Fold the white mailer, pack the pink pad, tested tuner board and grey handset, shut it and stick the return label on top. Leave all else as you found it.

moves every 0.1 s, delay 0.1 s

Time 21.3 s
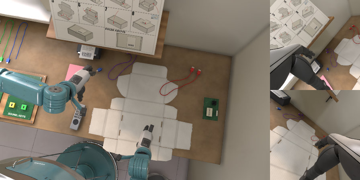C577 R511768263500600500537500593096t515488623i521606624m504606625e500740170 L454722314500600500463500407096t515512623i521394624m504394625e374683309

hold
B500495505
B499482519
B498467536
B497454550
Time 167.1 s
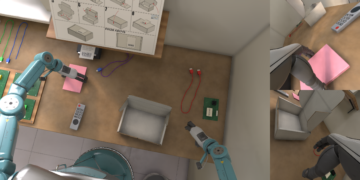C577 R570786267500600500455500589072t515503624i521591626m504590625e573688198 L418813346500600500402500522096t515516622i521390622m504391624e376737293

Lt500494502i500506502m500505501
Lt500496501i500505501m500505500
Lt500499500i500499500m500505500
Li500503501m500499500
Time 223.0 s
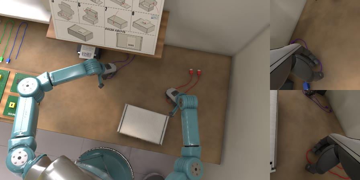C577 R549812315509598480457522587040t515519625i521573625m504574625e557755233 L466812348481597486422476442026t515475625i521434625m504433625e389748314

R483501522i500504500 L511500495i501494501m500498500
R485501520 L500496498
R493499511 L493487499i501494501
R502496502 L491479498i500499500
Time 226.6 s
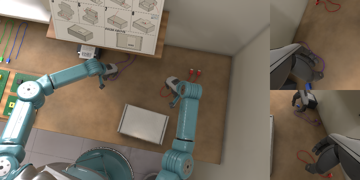C577 R546777320510598480457522587040t515519625i521575625m504574625e540727240 L467805346481597485422476443029t515475625i522431626m504432625e397731305

Re498501500
hold
hold
hold
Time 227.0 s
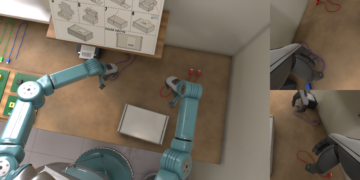C577 R546777320510598480456522587040t515519625i521575625m504574625e539727240 L467805346481597485422476442029t515475625i522431626m504432625e398730305

L499500501 B500500499
L497500501 B500500497
L495500501 B500501495
L493499501500499500500 B500501493
L490500502500498500500 B499501491
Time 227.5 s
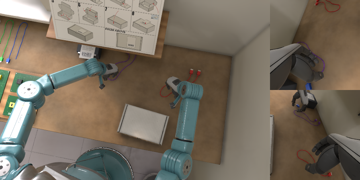C577 R547776319509598480457522588040t515519625i521575625m504574625e540727240 L467805346481597485421476443029t515475625i522431626m504432625e397730305

L488500502500497500500 B499501488
L486500502500497500500 B499501485
L484500503500497500500 B500501484
L483500504500496500500 B499502482
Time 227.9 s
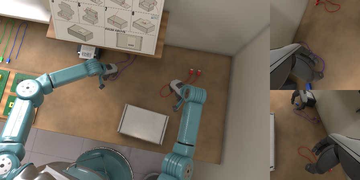C577 R550776315509598480460522589040t515519625i521575625m504574625e541727236 L467805346481597485422476443029t515475625i522431626m504432625e396730307

L481499504500496500500 B499502481
L479499503500496500500 B499502479
L479500504500495500500 B499502478
L479501504500495500500 B499503477
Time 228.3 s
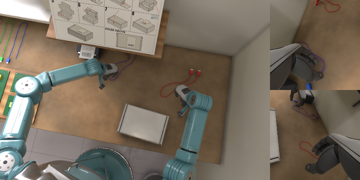C577 R556776308508598479466522591040t515519625i521575625m504574625e542727230 L467805346481597486421476443029t515475625i522431626m504432625e395730310

L477500504500495500500 B499503477
L477499504500496500500 B499502477
L478500504500496500500 B499502477
L478500504500495500500 B499502477
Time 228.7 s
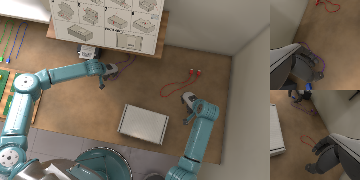C577 R563776300506598479472522593040t515519625i521575625m504574625e543727223 L467805346481597486421476443029t515475625i522431626m504432625e394729313

L478500504500495500500 B499502478
L479500504500496500500e484493500 B499502479
L481500504500496500500 B499502480
L483500504500496500500 B499502482
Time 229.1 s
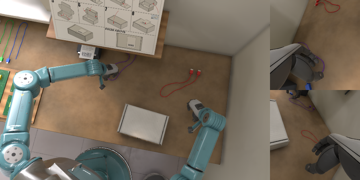C577 R569776291505598478479522595040t515519625i521575625m504574625e544727216 L467805346481597486421476443029t515475625i522431626m504432625e393727316

L484500503500497500500 B500502483
L485500503500497500500 B500502485
L488500502 B499501487
L490500502499498500500 B499501489
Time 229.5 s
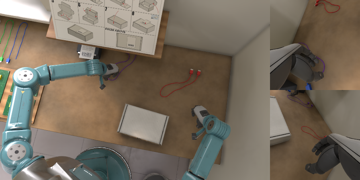C577 R573776285503598478484522596040t515519625i521575625m504574625e544726211 L468805346481597486421476443029t515475625i522431626m504432625e393726318

L492499501 B500501492
L494500502500498500500 B500501494
L497501501
hold
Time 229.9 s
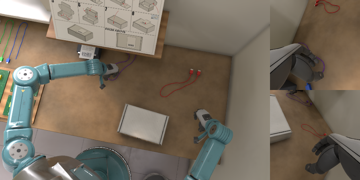C577 R575776281503598478486522597040t515519625i521575625m504574625e544726208 L468805346481597486421476443029t515475625i522431626m504432625e393725319

hold
L500500500
hold
hold
R496501500501496500500t500505500i500495500m500495500 L495498499505497497500
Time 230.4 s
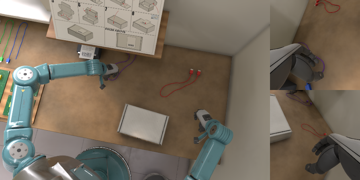C577 R575776281503598478486522597040t515519625i521575625m504574625e544726208 L468805346481597486421476443029t515475625i522431626m504432625e393725319

R491502500501492501500t500506500i500490500 L488495498510493494500
R484503499502487502500t500506500i500495500m500495500 L480491496517489490500
R479504500503483503500t500505500i500495500m500495500 L475489494522486486500
R475506500503480503500t500501500i500499500m500499500 L473488494525484484500
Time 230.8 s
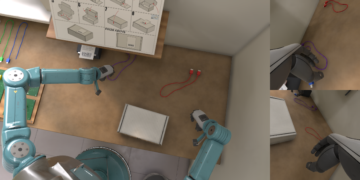C577 R571777281504598481472519594028t515525625i521567625m504569625e544728207 L462803345492600502427496431029t515475625i522431626m504432625e384724317

R473506500504477503500t500510497i499492498m500497498 L472488496526483484500
R471507500504475503500t500502500i500499500m500499500 L470490501527482483500
R468508499504473504500t500509498i500495499m500496499 L466492508529481481500
R466508500504471504500t501514496i500492498m500495499 L464495515531480481500
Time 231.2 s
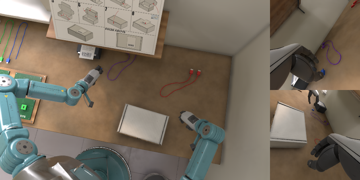C577 R559780281505599488441512580019t515531624i521563625m504566625e542732207 L450798346510591540450539423029t515475625i522431626m504432625e370726311

R466508500504471504500t500498500i500501500m500501500 L463498519531480481500e503525489
R468508500504472504500t499492502i500505501m500501501 L468500522527482484500
R470507500504474504500 L479501526520487488500
R475506500504479503500t500496501 L489502526512492493500
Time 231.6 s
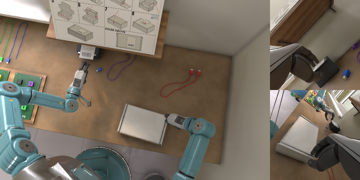C577 R545784281503600496413504549017t515531624i521563625m504565625e538734210 L437795356515564575484577438029t515475625i522431626m504432625e370735306

R483504500502485502500 L496503522506496497500
R490502500501491502500 L500502515
R496501500500496501500
hold
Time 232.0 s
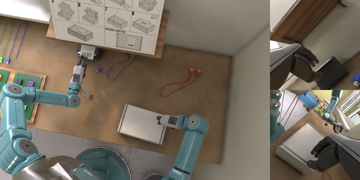C577 R538785281500600500405500531020t515529624i521564625m504565625e535733213 L435796364514557581491582444029t515475625i522431626m504432625e373740305

L500500500
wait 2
L504501508t500498500i500503500m500502500
L508502515t500496499i499503499
R500500500 L507502516500499500500t501487497i499508498m500504499
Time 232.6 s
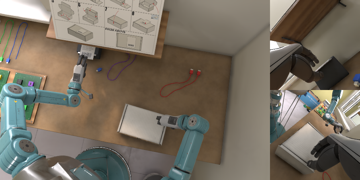C577 R538785281500600500405500531020t515529624i521564625m504565625e535733214 L436796365514557581491582444028t515474625i522432626m504432625e374740306

L504502513t500497500i500502500m500501500
Lt500492498i500506499m500503499
Lt499504501i500498501m500501500
hold
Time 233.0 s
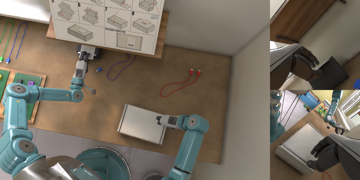C577 R538785281500600500405500531020t515529624i521564625m504565625e535733214 L438797371513557581491582444016t516467623i521437625m504435625e377741306

Li500497501
Lt500500501i500502500m500502500
Lt500496500i500505500m500504500
Li500505500m500504500
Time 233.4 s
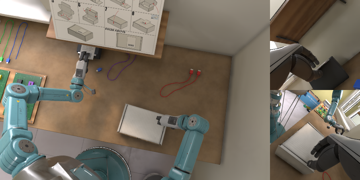C577 R538785281500600500405500531020t515529624i521564625m504565625e535733214 L438797370513557581491582444017t515469624i521437625m504437625e377741306

Lt500495500i500505500m500504500
L500500501i500506500m500504500
Lt500496500i500506500m500504500
Lt500496500i500506500m500504500
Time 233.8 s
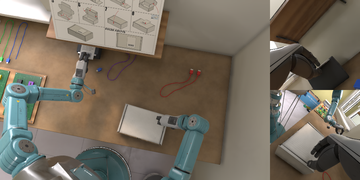C577 R538785281500600500405500531020t515529624i521564625m504565625e535733214 L438797371513557581491582444006t515464624i521444626m504442625e377741306

Lt500496500i500501499m500504500
L500500500t500495500i500501499m500505500
Lt500498499i500504499m501500500
Lt501491497i500508498m500502498
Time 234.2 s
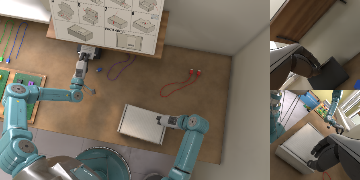C577 R538785281500600500405500531020t515529624i521564625m504565625e535733214 L438796370513557581491582444003t515463625i521445626m504445626e377741306

Lt502484494i499513496m500505497
L500500501t502479492i499515494m500506497
L500497502t502481493m501506497
L501493504t502483493m501506497
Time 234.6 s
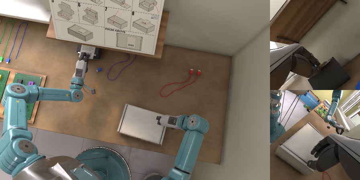C577 R538785281500600500405500531020t515529624i521564625m504565625e535733214 L438796371513557581491582444000t515459624i523447626m504446625e377741306

L502485508
L503479510i496514494
L503473510
L502469508t502486494
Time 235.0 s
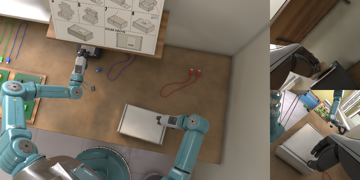C577 R538785281500600500405500531020t515529624i521564625m504565625e535733214 L438789374513557581491582443000t515458623i522448626m505447624e375738307

L500465504e489477507
L499463499
L498463493
L498466489
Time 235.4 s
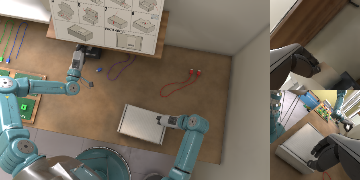C577 R538785281500600500405500531020t515529624i521564625m504565625e535733214 L438774375513557581491582443000t515458623i521449626m505447624e370729310

L499479491
hold
hold
hold
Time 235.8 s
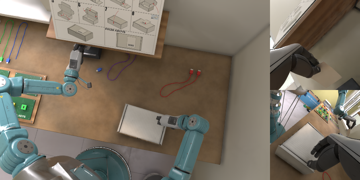C577 R538785281500600500405500531020t515529624i521564625m504565625e535733214 L438766372513557581491582443000t515458623i521449626m505447624e367723310

hold
hold
L505500493
L510500484500501500500
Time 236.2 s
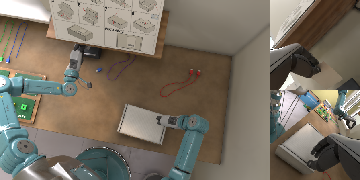C577 R538785281500600500405500531020t515529624i521564625m504565625e535733214 L438767372513557581491582444000t515458623i521449626m505447624e367724310

L519499470500502500500
L527499459500502500500t504486494
L533498451500502500500e520523501
L535498446500503501500e526526500
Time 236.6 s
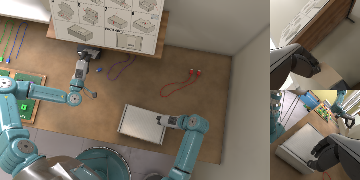C577 R538785281500600500405500531020t515529624i521564625m504565625e535733214 L447766358515557581490582444000t515458623i521449625m505447624e370728310

L537498444500503500500
L537499444500503500500
L537500444500503500500e534544481
L536500444500503500500e532551468
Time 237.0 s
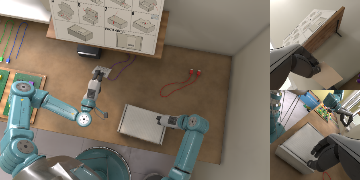C577 R538785281500600500405500531020t515529624i521564625m504565625e535733214 L463765334518557580487582444000t515458623i521449625m505447624e382742308

L536501444e532554455
L536501445500502500500e532551445
L537501445500503500500e531544437
L537502447e531535437
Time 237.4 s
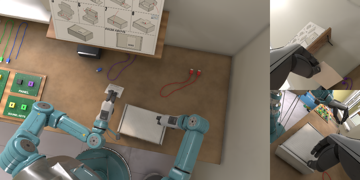C577 R538785281500600500405500531020t515529624i521564625m504565625e535733214 L479766310520558579485582444000t515458623i521449625m505447624e396763291

L538503453501502499500e533524443
R500500500 L540504461e536513456
L542506471500502500500e539504471
L544506480e540498480
